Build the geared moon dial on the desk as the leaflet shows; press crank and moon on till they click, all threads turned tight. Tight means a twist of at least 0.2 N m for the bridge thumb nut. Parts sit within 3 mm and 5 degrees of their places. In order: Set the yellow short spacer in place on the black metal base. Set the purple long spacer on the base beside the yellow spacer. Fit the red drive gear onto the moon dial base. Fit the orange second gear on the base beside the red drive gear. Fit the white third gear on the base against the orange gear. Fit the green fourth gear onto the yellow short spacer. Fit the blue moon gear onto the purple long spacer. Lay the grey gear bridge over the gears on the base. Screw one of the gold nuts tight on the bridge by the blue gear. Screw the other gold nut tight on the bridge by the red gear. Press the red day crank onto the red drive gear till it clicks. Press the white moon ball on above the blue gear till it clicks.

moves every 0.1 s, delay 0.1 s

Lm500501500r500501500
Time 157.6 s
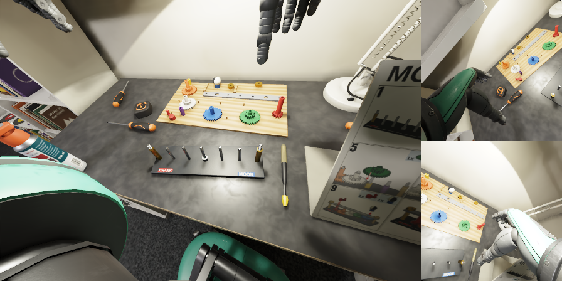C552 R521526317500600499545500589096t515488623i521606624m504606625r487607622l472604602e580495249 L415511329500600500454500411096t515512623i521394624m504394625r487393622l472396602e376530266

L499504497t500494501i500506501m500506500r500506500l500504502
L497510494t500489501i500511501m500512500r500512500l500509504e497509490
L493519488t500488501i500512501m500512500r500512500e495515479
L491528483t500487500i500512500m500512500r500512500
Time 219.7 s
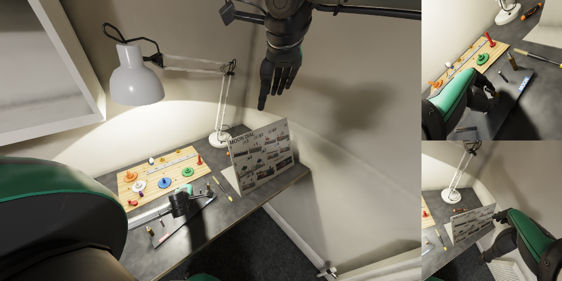C538 R537539343501600499547500588096t515488623i521606624m504606625r487607622l472604602e583505259 L475655336510599505520503402007t516468624i516438626m506455562r490457556l478459551e404593264

L494464503500498501500i499494499l500501503
L486464506500496501500t499504500i499496500m500501508r500502507l501502506
L476469509499494502500m500500505r500500504l500501503e486485506
L465479512498493502500m500499504r500500504l500500502e482481503
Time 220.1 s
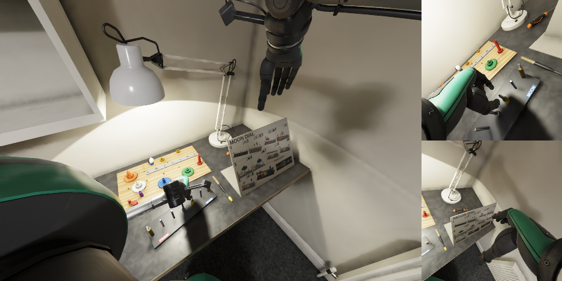C538 R537539343501600499547500588096t515488623i521606624m504606625r487607622l472604602e583505259 L471642338508600506524503403015t515474624i515431625m506456569r490459562l478460555e401590265

L457488515498493502500m500500502l500500502e481479498
L452495516499494502500m500500502r500500502e481478494
L452498516499496502500m500500502r500500502
L456500512499498502500m500500502l501500501
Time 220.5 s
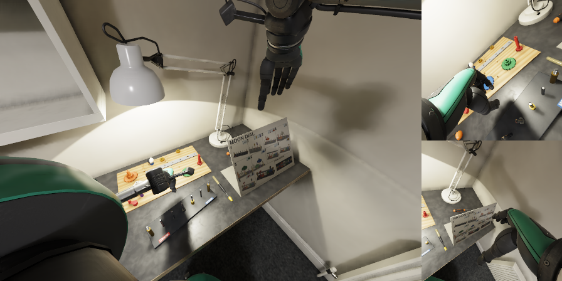C538 R537539343501600499547500588096t515488623i521606624m504606625r487607622l472604602e583505259 L454637344505600504533502406016t515474624i515431626m506456572r490459565l478460558e393581265

L460499509499499502500r500501501l501500501
L457499505499499503500m500500501
L451500503m500500501l500500501e491483482
L447501502499500502500e492484477
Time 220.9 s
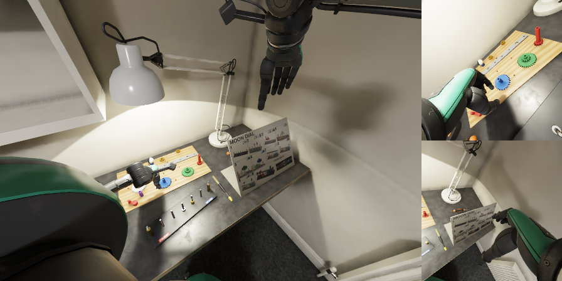C538 R537539343501600499547501588096t515488623i521606624m504606625r487607622l472604602e583505259 L436637347502600502534501406016t515474624i515431626m507456574r490460566l479460559e388574259

L446502502499500502500e499496474
L451509501499499502500e505507476
L459517500499499502500e509514481
L473522500e508512490
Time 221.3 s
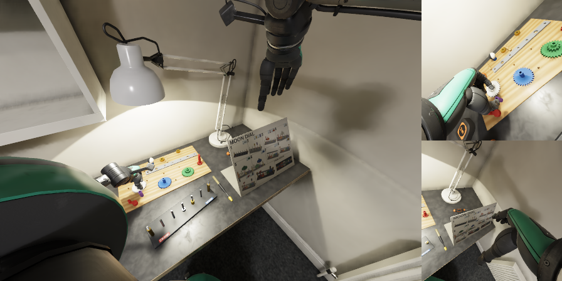C538 R537539343501600499547500588096t515488623i521606624m504606625r487607622l472604602e583505259 L415640348500600500535500406016t515474624i515431626m507456574r490460566l478460559e387572249

L485523500
L494518500
L498510500
hold
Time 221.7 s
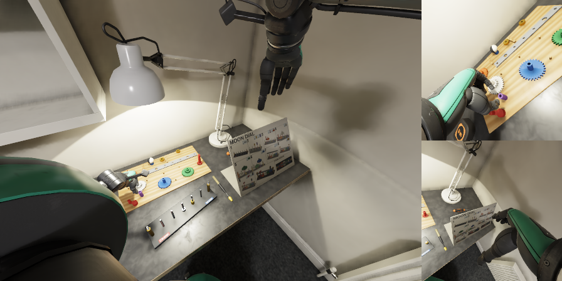C538 R537539343501600499547500588096t515488623i521606624m504606625r487607622l472604602e583505259 L409648348500600500535500406016t515474624i515431626m507456574r490460566l478460559e389576247

hold
hold
L500500500
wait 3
L502504500
L503510500
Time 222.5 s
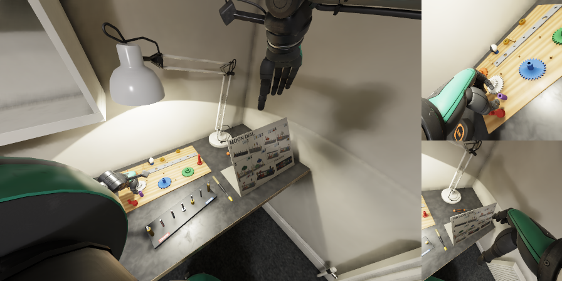C538 R537539343501600499547500588096t515488623i521606624m504606625r487607622l472604602e583505259 L409648348499600500535500406016t515474624i515431626m507456574r490460566l478460559e390576247

L502514500
L501515500t500498500i500503500
L501514500t500496500i500506500
L501511500500500499500t500496500
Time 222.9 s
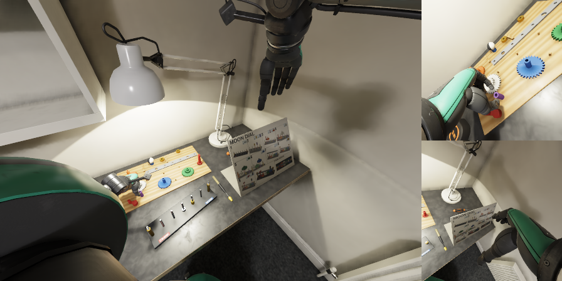C538 R537539343501600499547500588096t515488623i521606624m504606625r487607622l472604602e583505259 L409653348499600500535500406015t515474624i515432626m507456574r490460566l478460559e391578248

Lt500496500i500506500
Lt500497500i501506500
Lt500497500i501506500
Lt500496500i501506500
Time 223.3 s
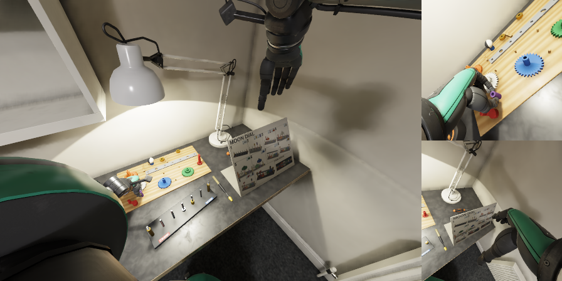C538 R537539343501600499547500588096t515488623i521606624m504606625r487607622l472604602e583505259 L410656349500600500535500406006t515469624i516439626m507456574r490460566l478460559e392580248

Lt500498500i500503499
Lt501494498i501507497m500500499r500500499l501500499
Lt501489496i502512495m500500497r500500497l501500497
Lt501487496
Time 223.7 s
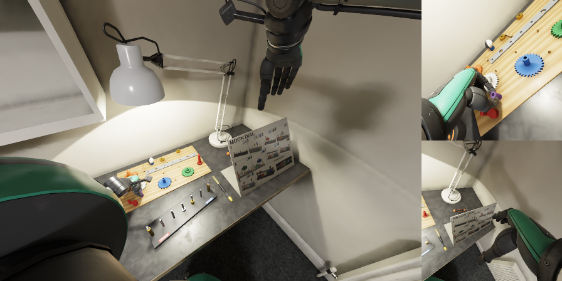C538 R537539343501600499547500588096t515488623i521606624m504606625r487607622l472604602e583505259 L410656349500600500535500406004t515469625i516442626m507456574r490460566l479460559e392580248

Lt501487496i502512496m500500497r500500497l501500497
Lm500500497r500500497
Lm500500497l500500498
L500494500m500500497r500500497l500500498
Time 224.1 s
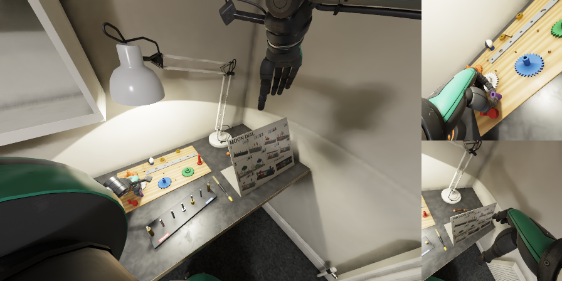C538 R537539343501600499547500588096t515488623i521606624m504606625r487607622l472604602e583505259 L410656349500600500535500406003t515467624i516443625m507456570r490460562l479460556e392580248

L500486500
L501478500m500500497r500499497l500499498
L503471500e493488498
L510464500t503488497m500500497r500499498l500499498e493488500
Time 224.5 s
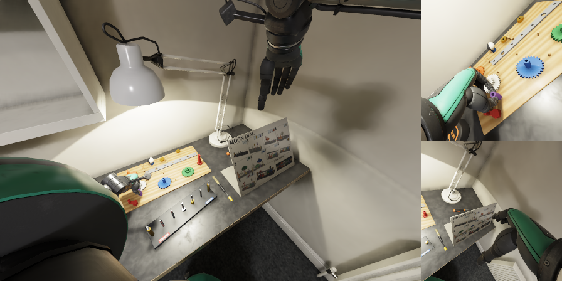C538 R537539343501600499547500588096t515488623i521606624m504606625r487607622l472604602e583505259 L410651348500600500535500406003t514467624i516443625m507456567r490460559l479460553e391578247

L519461500e495492502
L531466500e498499507
L542473500m500499498r500499499l500499499e501504514
L550483500e504508522
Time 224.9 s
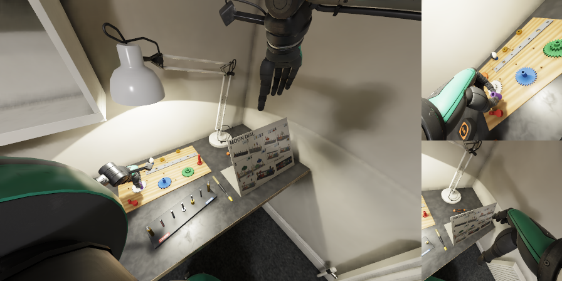C538 R537539343501600499547500588096t515488623i521606624m504606625r487607622l472604602e583505259 L417637348500600500535500406003t515468624i516443625m507456564r490459557l478459551e389575248

L554491499e506511528
L556497498499499500500r499498499e509514533
L557499498
L557499499
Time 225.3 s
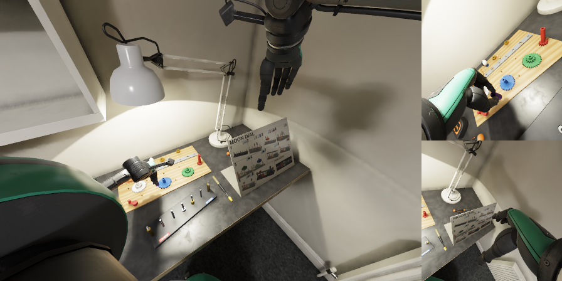C538 R537539343501600499547500588096t515488623i521606624m504606625r487607622l472604602e583505259 L438632347500600500535500407004t515467624i516443625m507455562r490458556l478458551e391579258

L557500498
L557500497
L557500496500501499500
L555501496
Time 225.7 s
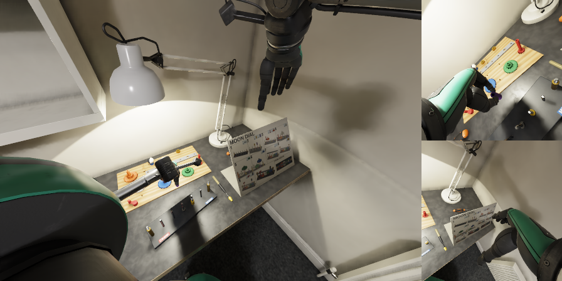C538 R537539343501600499547500588096t515488623i521606624m504606625r487607622l472604602e583505259 L458632347499600500536500407004t515467624i516443625m507455562r489457556l478458551e402589272

L550502496
L540506497
L527510498
L514511499
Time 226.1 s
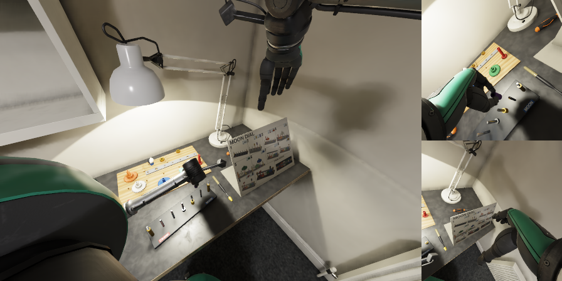C538 R537539343501600499547500588096t515488623i521606624m504606625r487607622l472604602e583505259 L481633345500600500536500407004t515467624i516443625m507455562r489457556l478458551e417598278

L505508499
hold
hold
hold
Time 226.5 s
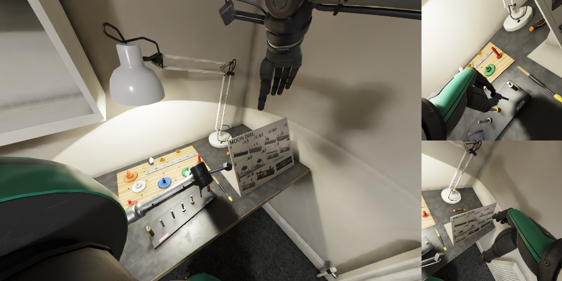C538 R537539343501600499547500588096t515488623i521606624m504606625r487607622l472604602e583505259 L485637345500600500536500407004t515467624i516443625m507455562r489457556l478458551e420600278

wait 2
L499501500
L498503501500500501500
L498504501501500501500
L499504501
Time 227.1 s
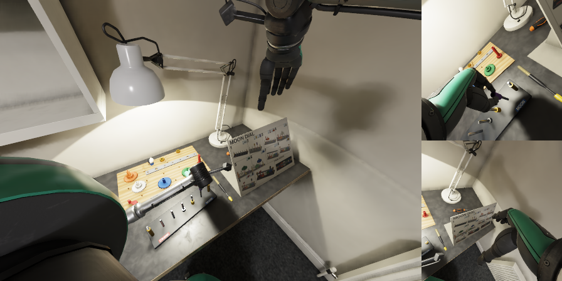C538 R537539343501600499547500588096t515488623i521606624m504606625r487607622l472604602e583505259 L485638345500600500536500407004t515467624i516443625m507455562r489457556l478458551e420600278

L499505500501500500500
L499505500e497498501
L500504500
L500503500
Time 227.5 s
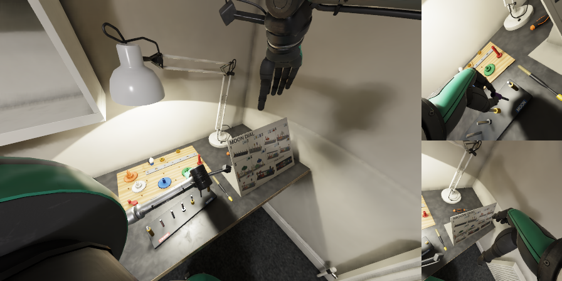C538 R537539343501600499547500588096t515488623i521606624m504606625r487607622l472604602e583505259 L484639345499600501536501407004t515467624i516443625m507455562r489457556l478458551e419600278

L500504500
L500504500
L500503499
hold
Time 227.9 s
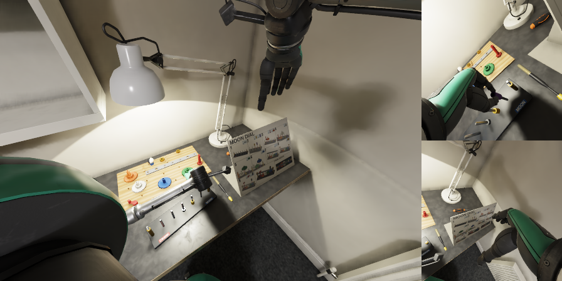C538 R537539343501600499547500588096t515488623i521606624m504606625r487607622l472604602e583505259 L484641346499600501536501407004t515467624i516443625m507455562r489457556l478458551e419599278

L500500500
hold
hold
L500508499
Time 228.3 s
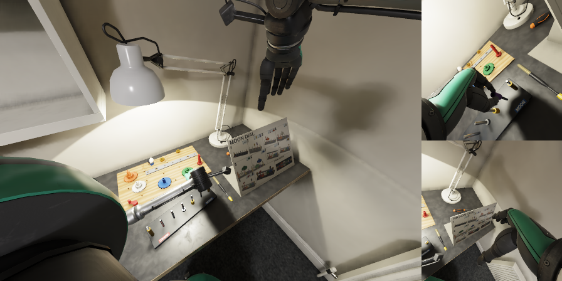C538 R537539343501600499547500588096t515488623i521606624m504606625r487607622l472604602e583505259 L484642345499600501536501407004t515467624i516443625m507455562r489457556l478458551e419600278

L500516499
L500524499
L501526500
L501523499
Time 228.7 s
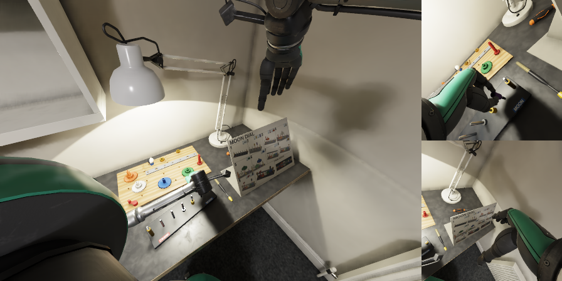C538 R537539343501600499547500588096t515488623i521606624m504606625r487607622l472604602e583505259 L484647345499600501536501407004t516467624i516443625m507455562r489457556l478458551e420600277

L500516499
L500508499
hold
hold
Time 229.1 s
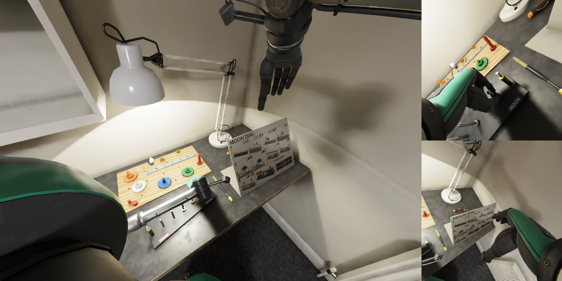C538 R537539343501600499547500588096t515488623i521606624m504606625r487607622l472604602e583505259 L484655345499600501536501407003t516467624i516442626m507455562r489457556l478458551e421601275

L500500500
Lt502491497i501509497
L500499500t500497499i500503499
Lt500501500i500499500
Lt500501500i500499500
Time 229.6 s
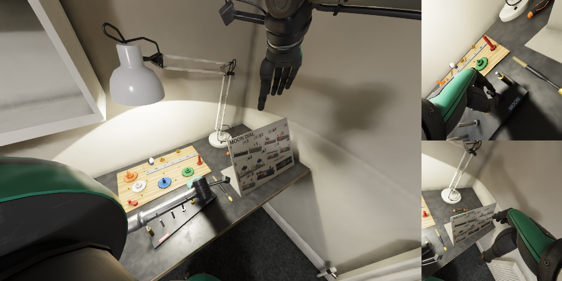C538 R537539343501600499547500588096t515488623i521606624m504606625r487607622l472604602e583505259 L484655345499600501536501407005t516468624i516442626m507455562r489457556l478458551e421601275

Lt500502500i500498500
Lt500502500i500498500
Lt500505500i499493500m500500502r500501501l500501501
Lt500506500i499492500r500501502
Lt500504500m500501507r500502506l501502505
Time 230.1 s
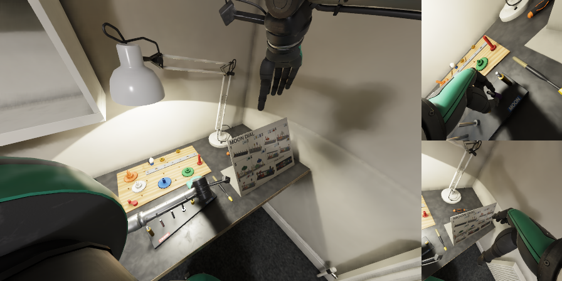C538 R537539343501600499547500588096t515488623i521606624m504606625r487607622l472604602e583505259 L484655345499600501536501407010t515471624i516438626m507455563r490457556l478458551e421601275

Lt500501500m500503506r500501504l501501504
Lm499501507r500501507l501501506
Lm499500505
L500498500r500501503l501501503
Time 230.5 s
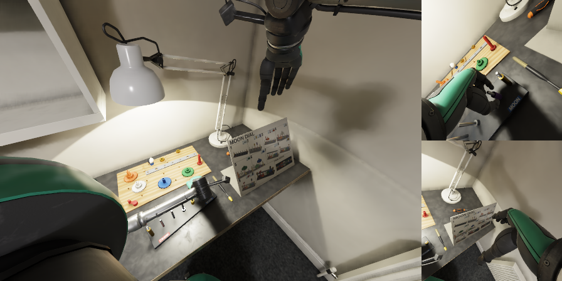C538 R537539343501600499547500588096t515488623i521606624m504606625r487607622l472604602e583505259 L484655345499600501536501407015t515475624i515431626m507457570r490459562l478460556e421601275

L500493500r500500502
L500485500m500500501l500500501
L500475503501502499500e493494507
L499468508500505500500
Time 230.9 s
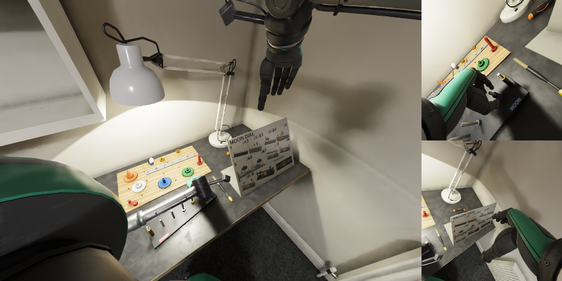C538 R537539343501600499547500588096t515488623i521606624m504606625r487607622l472604602e583505259 L484653345499600501536501407015t515474624i515431626m506457573r490460566l479461559e420601276

L498468519500509500500
L498474529500511500500
L497483540500514500500
L496490549499516499500
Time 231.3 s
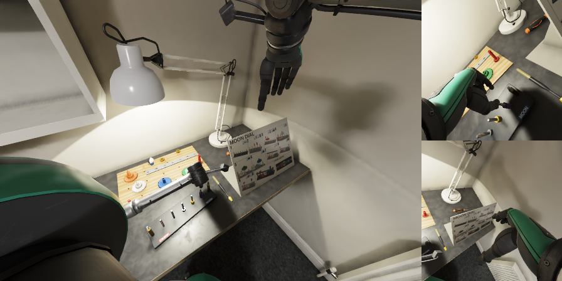C538 R537539343501600499547500588096t515488623i521606624m504606625r487607622l472604602e583505259 L484640352500600502525502403015t515474624i515431626m506457574r490460566l478461560e417597282

L496495553499517499500
L496496554500517499500
L496496554501517500500
L496495554501517499500
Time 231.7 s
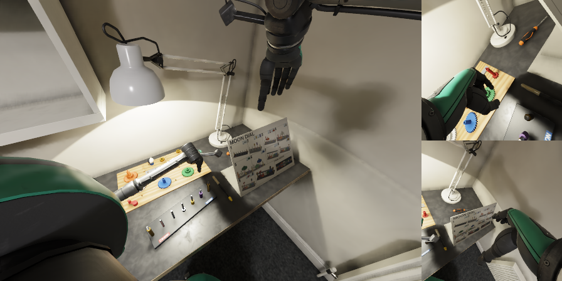C538 R537539343501600499547500588096t515488623i521606624m504606625r487607622l472604602e583505259 L482637370500600500505500400015t515474624i515431626m506457574r490460566l478461560e418592292

L497496552500515499500
L497500548500513500500
L498506538501508500500
L499511526
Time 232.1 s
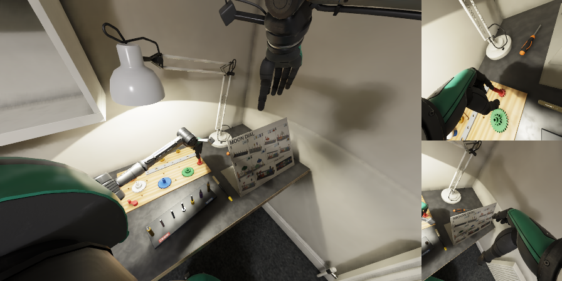C538 R537539343501600499547500588096t515488623i521606624m504606625r487607622l472604602e583505259 L481635394500600499481499402015t515474624i515431626m506457574r490460566l478461560e424587302

L500511513501501500500
L501507505
L500503501
hold
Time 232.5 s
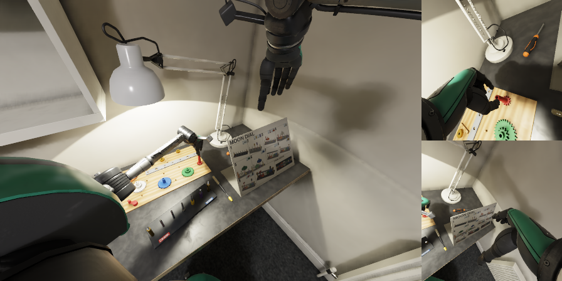C538 R537539343501600499547500588096t515488623i521606624m504606625r487607622l472604602e583505259 L480639402500600500478500402015t515474624i515431626m506457574r490460566l478461560e429586306

hold
hold
hold
L497506499
L495513499
